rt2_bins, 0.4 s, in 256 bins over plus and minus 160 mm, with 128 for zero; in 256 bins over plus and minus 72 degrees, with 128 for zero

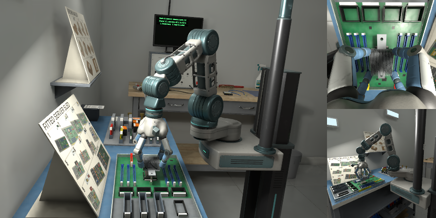R 424 292 74, 0 0 -100, 71 -70 0, 80, tips 0 -49 157, 50 0 157, 0 50 157, -50 0 157. Base. Camera 513 1277 486, -12 -97 -22, -99 11 7

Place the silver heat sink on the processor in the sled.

0 129 128 120 129 129 129 151 128 128 128 128 128 128 128 128 128 128 128 128 128 128 128
